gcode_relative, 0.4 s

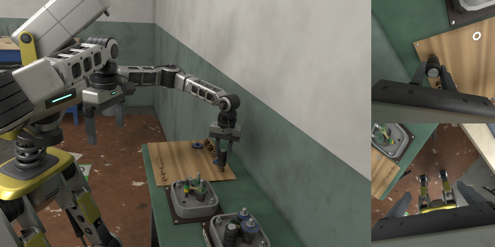R 289 -37 288, 0 0 -100, 0 -100 0, 110. L 520 357 76, 0 0 -100, -100 -8 0, 33. Base. Camera 719 -609 621, -32 86 -40, 93 37 5

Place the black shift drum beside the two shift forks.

T2 G91 G1 X-1.9 Y-8.9 Z52.8 A0.0 B0.0 C0.0 S0.4
